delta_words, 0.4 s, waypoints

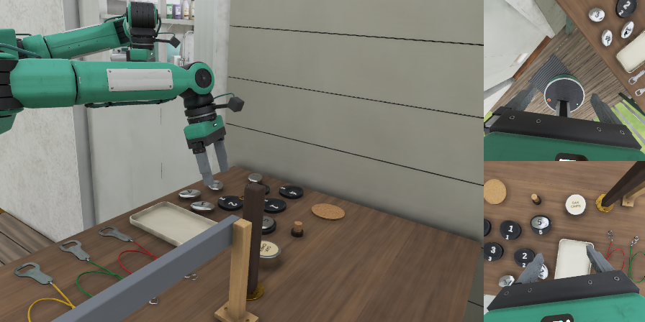R -38 329 818, 28 95 -12, -30 -3 -95, 87. L -278 218 1164, 0 100 0, 0 0 -100, 110. Camera 1345, 2 34 94, 100 -6 0

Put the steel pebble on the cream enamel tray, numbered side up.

R right 113 down 87 away 41 tipnear 2 cw 8 tipright 9 L right 0
